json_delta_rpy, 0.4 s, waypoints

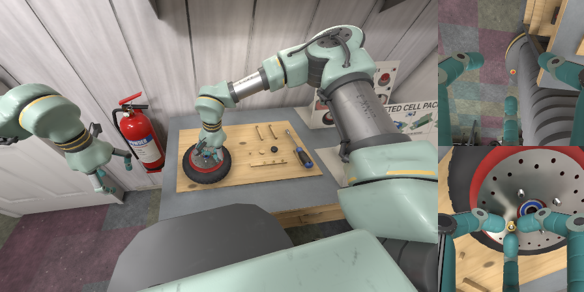R 461 -75 77, 0 0 -100, 96 29 0, 16, tips 0 -16 132, 14 8 132, -14 8 132. L 393 241 149, 1 0 -100, 54 -84 0, 70, tips 0 43 147, 37 -21 147, -37 -21 147. Base. Head -13 49. Camera 102 -16 555, 63 -14 -76, -22 -98 0

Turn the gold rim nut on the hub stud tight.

{"right": {"position": {"x": 0.0, "y": 0.1, "z": -0.2}, "rotation": {"roll": -0.1, "pitch": 0.1, "yaw": 5.3}, "grip": 0.05, "thumb": {"thumb_x": 0.0, "thumb_y": 4.0, "thumb_z": 0.0}, "index": {"index_x": -4.4, "index_y": -2.3, "index_z": 0.0}, "middle": {"middle_x": 4.0, "middle_y": -2.0, "middle_z": 0.0}}, "left": {"position": {"x": 0.1, "y": -0.1, "z": 0.0}, "index": {"index_x": 0.4, "index_y": -0.1, "index_z": 0.0}, "middle": {"middle_x": -0.1, "middle_y": 0.3, "middle_z": 0.0}}}
